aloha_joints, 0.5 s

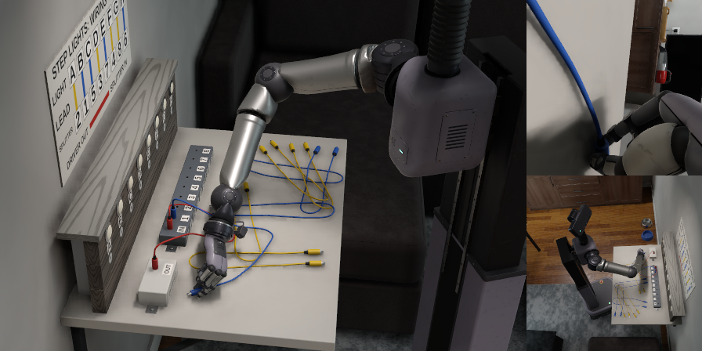R joints 73 36 65 84 -38 -2 -116, 541 -10 12, 61 11 -78, -11 99 6, 2, tips 12 28 104, 14 49 106, 5 37 55, -9 35 49. Torso joints 831. Base. Camera 782 1289 1213, -23 -79 -57, -96 27 2
[1.278, 0.627, 1.133, 1.472, -0.669, -0.042, -2.023, 0.02, 0.012, 0.028, 0.104, 0.014, 0.049, 0.106, 0.005, 0.037, 0.055, -0.009, 0.035, 0.049, 0.831, 0.000, 0.000, 0.000]

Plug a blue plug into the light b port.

[1.782, 0.670, 0.813, 1.741, -0.505, 0.046, -1.814, 0.00, 0.013, 0.037, 0.102, 0.015, 0.039, 0.102, 0.005, 0.038, 0.053, -0.009, 0.036, 0.047, 0.831, 0.000, 0.000, 0.000]
